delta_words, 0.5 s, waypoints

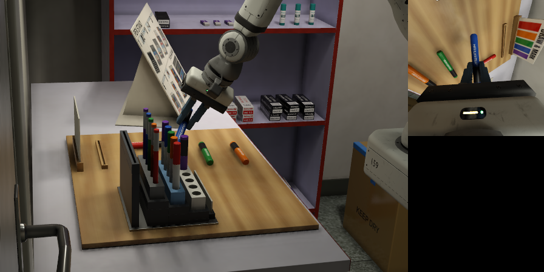R -19 514 1438, -48 85 19, -87 -48 -6, 15. Base. Camera 630, 2 36 93, 100 -4 0

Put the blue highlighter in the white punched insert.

R right 23 up 12 near 67 tipaway 17 ccw 28 tipleft 3 close 15 B500500500
